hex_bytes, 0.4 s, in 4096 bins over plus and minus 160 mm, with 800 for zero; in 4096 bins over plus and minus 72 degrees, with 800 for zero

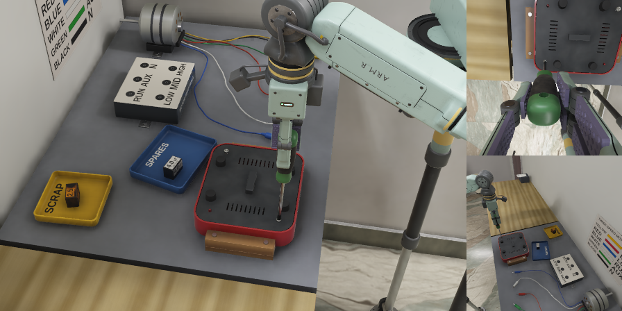R 81 666 731, 0 100 1, 14 -1 99, 31. Base. Camera 886, 0 68 73, 100 0 0

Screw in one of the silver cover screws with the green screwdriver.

81A7FA8018017FCCF4FE6800800800
